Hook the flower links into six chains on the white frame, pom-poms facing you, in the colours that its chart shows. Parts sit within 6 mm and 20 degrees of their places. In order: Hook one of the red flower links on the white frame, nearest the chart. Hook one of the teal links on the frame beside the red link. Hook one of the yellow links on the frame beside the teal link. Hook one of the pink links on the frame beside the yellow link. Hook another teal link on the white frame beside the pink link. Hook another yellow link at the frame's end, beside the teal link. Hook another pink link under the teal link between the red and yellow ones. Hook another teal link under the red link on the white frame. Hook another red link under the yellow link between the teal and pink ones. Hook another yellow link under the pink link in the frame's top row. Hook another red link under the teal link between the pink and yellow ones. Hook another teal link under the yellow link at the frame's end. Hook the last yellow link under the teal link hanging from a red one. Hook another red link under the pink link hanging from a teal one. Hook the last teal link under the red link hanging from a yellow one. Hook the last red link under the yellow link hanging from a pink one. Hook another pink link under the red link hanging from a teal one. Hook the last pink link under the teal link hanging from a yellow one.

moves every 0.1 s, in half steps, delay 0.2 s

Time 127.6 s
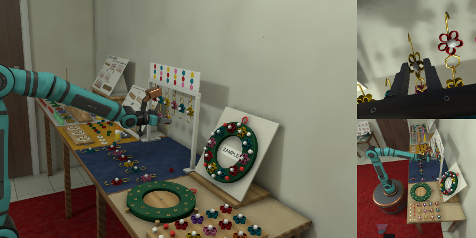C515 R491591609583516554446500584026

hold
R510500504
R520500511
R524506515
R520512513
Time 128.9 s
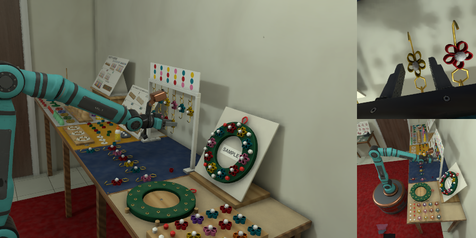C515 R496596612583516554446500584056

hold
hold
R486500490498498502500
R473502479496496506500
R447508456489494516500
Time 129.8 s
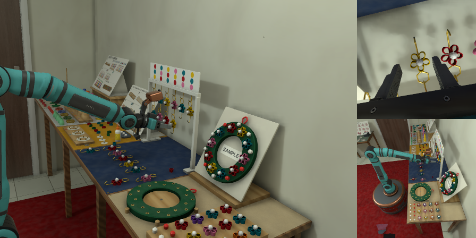C515 R484599601577532555442501581056

R433540400477498535500
R439540396477500535500
R441540394475504535500
R443538392475506537500
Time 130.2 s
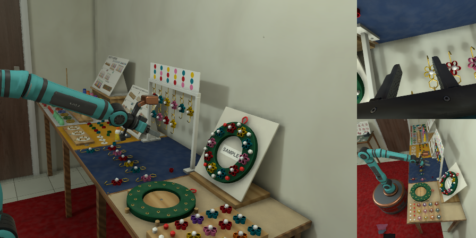C515 R470606580565558549440500580056

R443536394475506537500
R443536396475506535500
R443536400475508535500
R443538404477508535500
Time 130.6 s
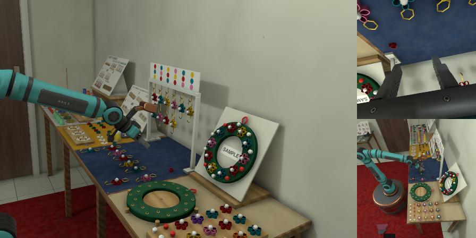C515 R460613561551578536443499582056

R443538408477508535500
R443538414477508535500
R446540424477508537500
R452542434477508537500
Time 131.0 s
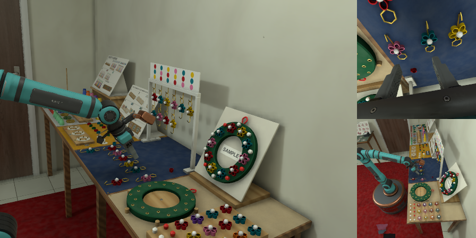C515 R451619546536590523447499585056

R458544445477506537500
R465544455477504535500
R473544465479502533500
R483540477483502527500
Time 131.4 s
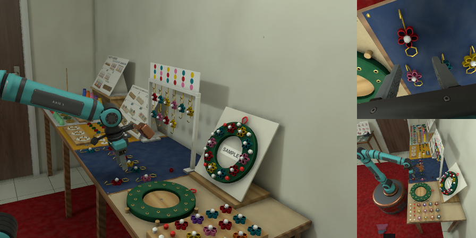C515 R442628534512599507451500587056

R490534488489502520500
R494520496
R496510498498500504500
R498502500
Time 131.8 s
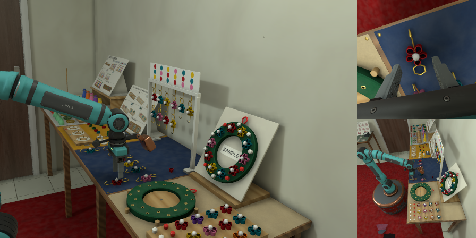C515 R440633532500600501452500588056

hold
hold
hold
hold
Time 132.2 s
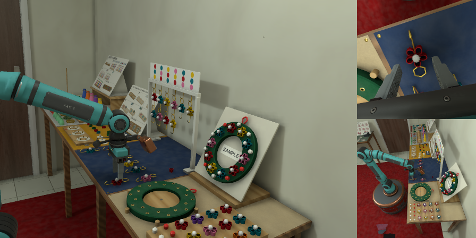C515 R440633532500600500451500587056

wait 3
R498518500
R496534500
R496544500
R498540500
R498530500
R500518500
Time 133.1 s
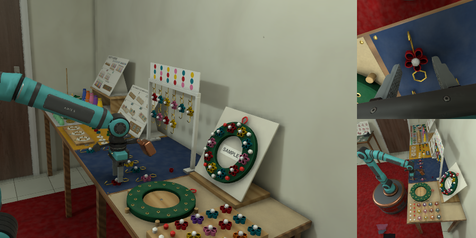C515 R440639532500600500451500587056

R498508500
hold
hold
R500500500500500500466
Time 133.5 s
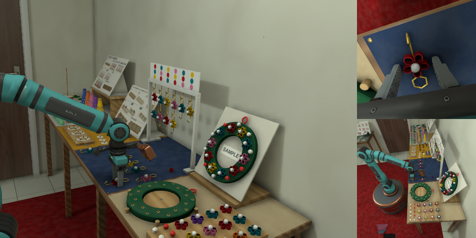C515 R440642532500600500451500587056

hold
hold
hold
hold
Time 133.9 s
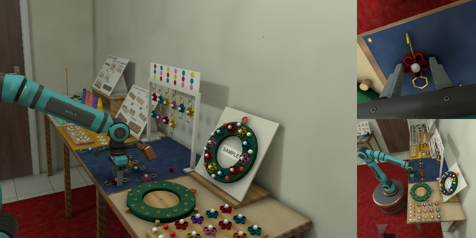C515 R440642532500600500451500587041

hold
hold
hold
hold
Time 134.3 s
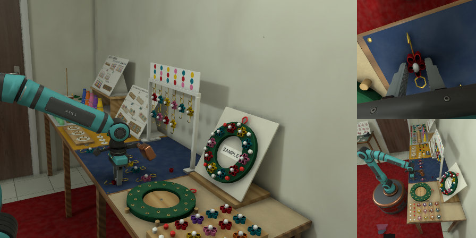C515 R440642532500600500451500587028

hold
R498490500502500494500
R500476502504500488500
R504460504509500478500
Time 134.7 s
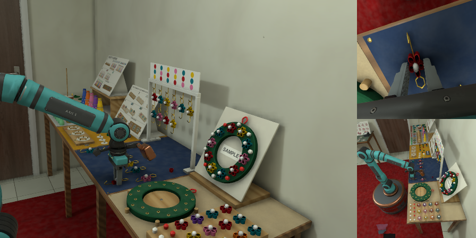C515 R440642532501600500451500587026

R510450510511500470500
R515446517513500462500
R519446523515500460500
R525450527517498461500
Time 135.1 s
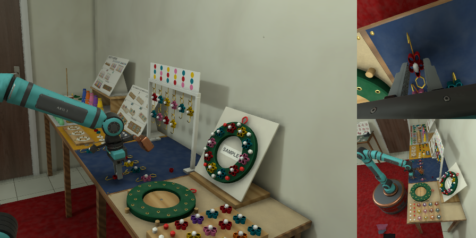C515 R442633534518598507452503587026

R531450533517498461500
R537448539517498461500
R541448545519496461500
R546448552519496461500
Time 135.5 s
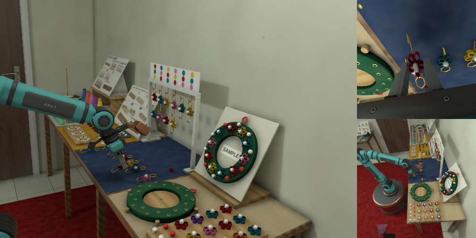C515 R447623540541590517452505587026

R552448558521496461500
R558448566521496461500
R564450570521494461500
R568450574521494463500
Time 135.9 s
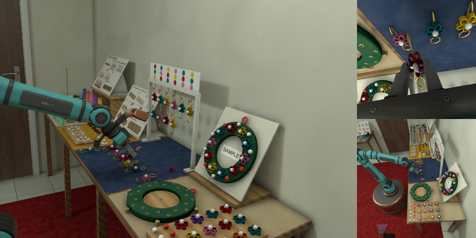C515 R457613551561574529451506587026

R570452576523494463500
R574454578525494463500
R575454580525494463500
R577456583525494465500
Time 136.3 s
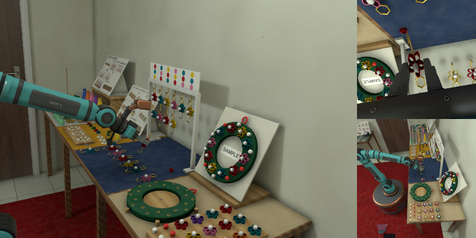C515 R472603567576550542449505586026

R577458583525496465500
R578462579525496465500
R578466577527496465500
R574474568525496465500
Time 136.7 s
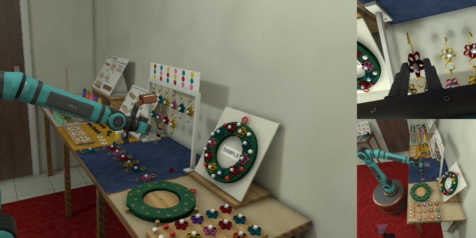C515 R484595580582529549448503585026

R570480560525496467500
R555488544519496475500
R541494531515498482500
R522496515
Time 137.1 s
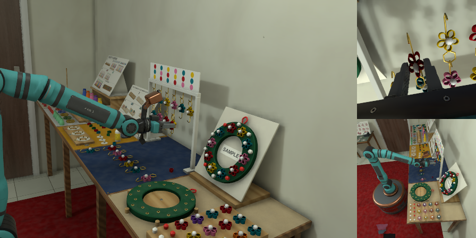C515 R497591592584504554446501584026

hold
R500500500500500498500
hold
hold
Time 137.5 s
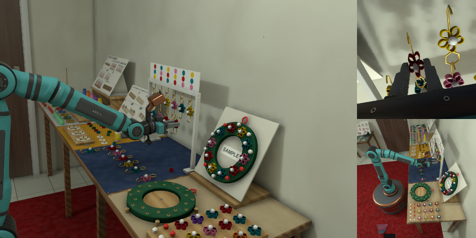C515 R500590594584499554446500584026

R510504504
R522504511
R528510515
R522512513
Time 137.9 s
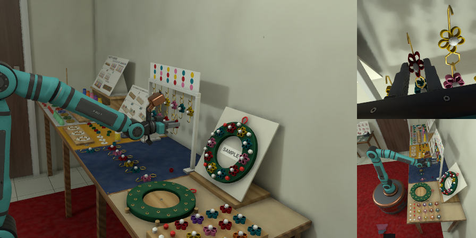C515 R502591595584499554446500584026

R512516508
R506520504
R504520502
R500514500500500500530
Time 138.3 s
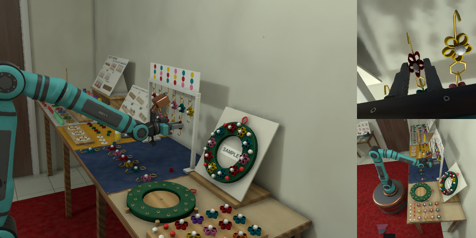C515 R505594597584499554446500584026

hold
hold
hold
hold
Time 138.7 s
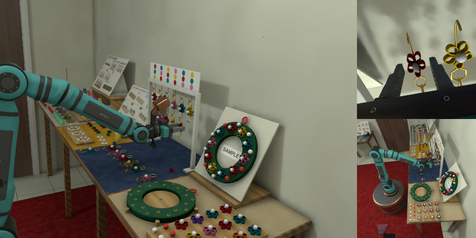C515 R505596597584499554446500584056

hold
R488502492498500504500
R475504483494500512500
R453506470485500522500
R439510462479502529500
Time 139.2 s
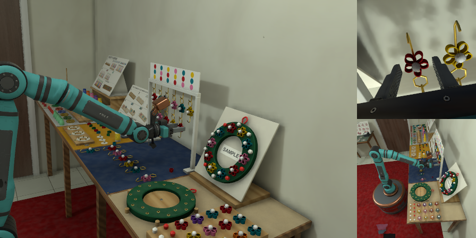C515 R504596596584502554446500584056

R431516456475502535500
R429522454475502537500
R432526452475502539500
R432530452475500539500
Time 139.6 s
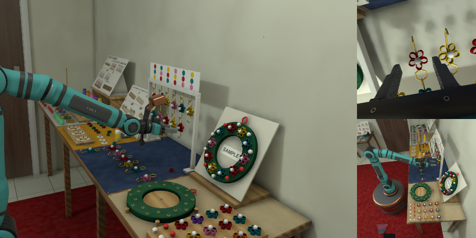C515 R492599588581527551446501584056

R431532454475500539500
R431532456475500539500
R435534456475500539500
R437536456475500539500
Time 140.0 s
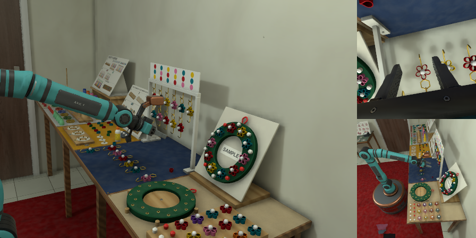C515 R480604580572554545446502584056

R441538460475500539500
R443538462475500539500
R449540464475500541500
R453542466477500541500
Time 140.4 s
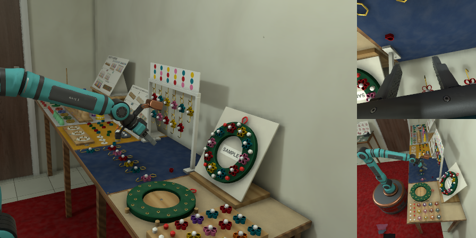C515 R469611572555576534446502584056

R459544473477500541500
R463546475477500539500
R469546479475500539500
R473548481475500539500
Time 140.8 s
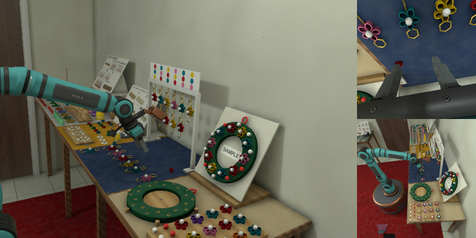C515 R461619566534592521445501584056

R478552487477500539500
R484554489479500537500
R490550494483500531500
R494542496487500522500
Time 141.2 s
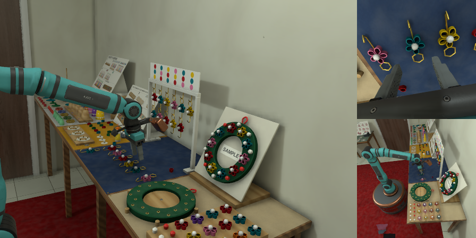C515 R456629563507600504445500583056

R496526498
R498512500498500504500
R498502500
hold
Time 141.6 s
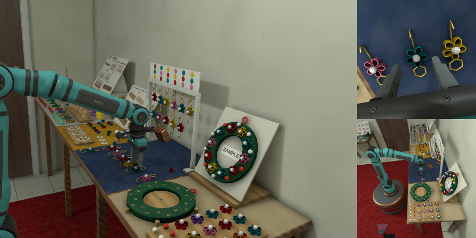C515 R456633563500600500445500583056

hold
R498518500
R498534500
R498544500
R498540500
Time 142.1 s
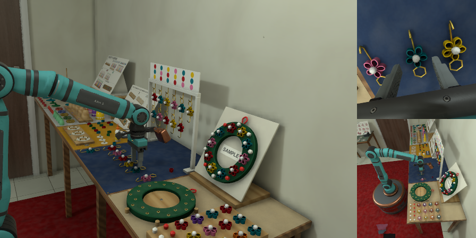C515 R456635563500600500445500583056

R498530500
R498518500
hold
hold
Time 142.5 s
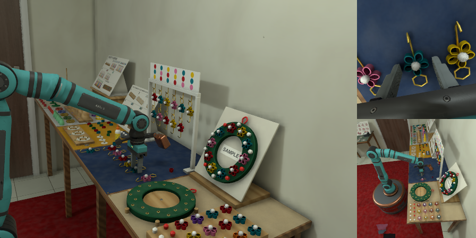C515 R456642563500600500445500583056

R500502498500500500466
hold
hold
hold
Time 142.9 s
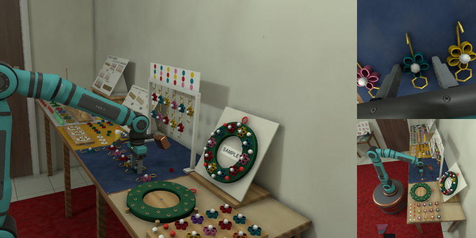C515 R456642563500600500445500583044

R498500500
hold
hold
hold
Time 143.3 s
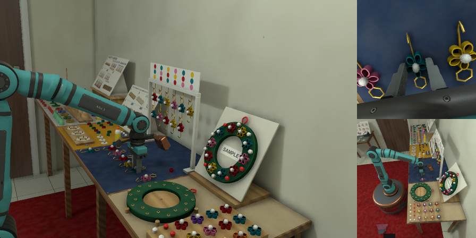C515 R456642563500600500445500583029

hold
hold
R500488500502500494500
R502474500504500488500
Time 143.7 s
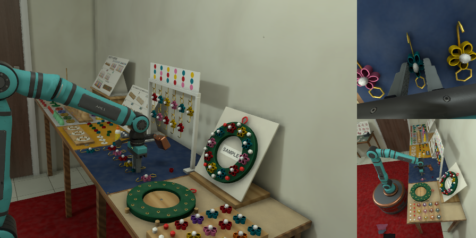C515 R456642563500600500445500583026

R504456500511500478500
R508448500513502470500
R514442502517502465500
R518444503517502463500
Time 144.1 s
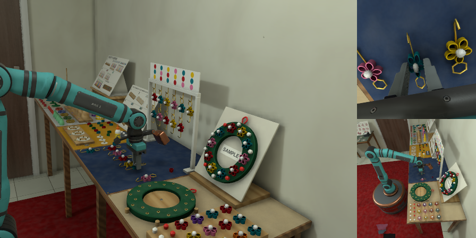C515 R457635563511599506445502584026

R524446505519502461500
R528448505519502461500
R532448505519502461500
R538450505519504463500
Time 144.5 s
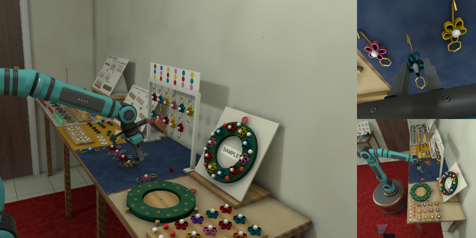C515 R461625564535592517447504585026

R542450507521504463500
R546450509521502461500
R548450510521502461500
R552450510521502461500
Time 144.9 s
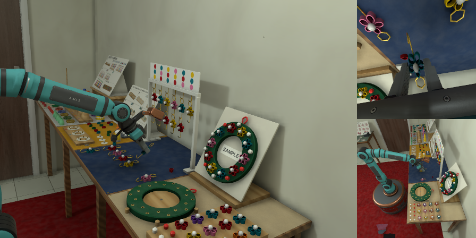C515 R469615566556578527450505587026

R556452512521502463500
R558452512521500463500
R562454512521500463500
R564456514523498463500
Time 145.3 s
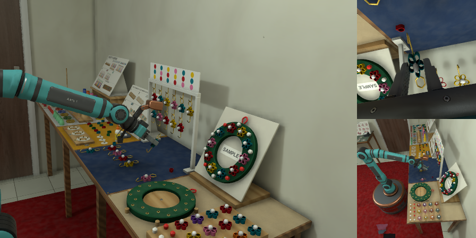C515 R479606568573558536452505588026

R565458518523496463500
R567460518523496463500
R569462518523494463500
R569466522525494465500
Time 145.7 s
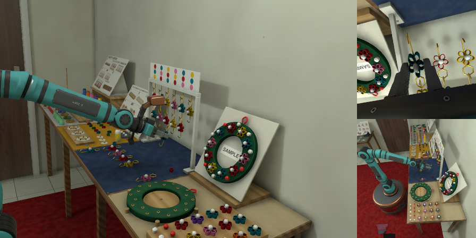C515 R491597572583534544452503588026

R567474526525492467500
R563480528523490469500
R553488526517492475500
R539494521513494482500
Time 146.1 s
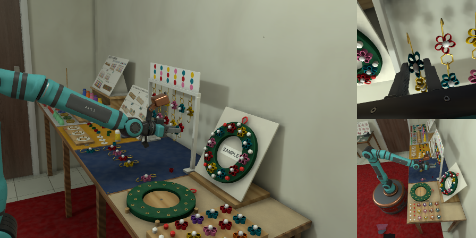C515 R504592576585509552448500585026

R520498513
R506500504502498496500
hold
hold
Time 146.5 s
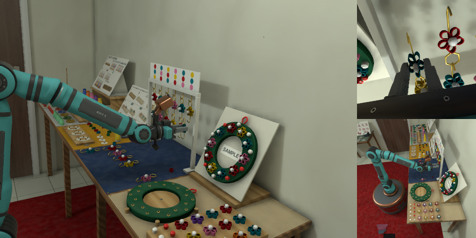C515 R509591579584499554446500584026

hold
R512500506
R522502513
R528506515
R522512513
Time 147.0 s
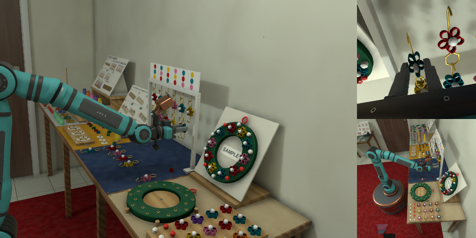C515 R511591580584499555445500584026

R512516508
R506520506
R502516502
R500514500500500500530
